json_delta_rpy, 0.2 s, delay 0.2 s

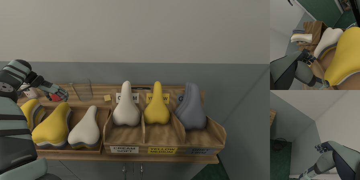R 446 -410 1341, 1 -1 -100, 91 -42 1, 81, tips 13 -10 103, 18 89 104, 3 90 105, -11 90 102. L 400 605 1070, 8 4 -100, -37 93 0, 71, tips 13 3 104, 17 -81 105, 3 -81 105, -11 -82 102. Base. Head 23 41. Camera 131 36 1548, 69 29 -66, 39 -92 0

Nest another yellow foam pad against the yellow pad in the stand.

{"right": {"position": {"x": 1.1, "y": -3.4, "z": -1.4}, "rotation": {"roll": 0.1, "pitch": 0.1, "yaw": 0.0}}, "left": {"position": {"x": 1.1, "y": -3.0, "z": 1.2}, "rotation": {"roll": 0.2, "pitch": 0.1, "yaw": 0.0}}, "base": {"forward": -6.5, "left": 12.8, "turn_left": 0.0}}
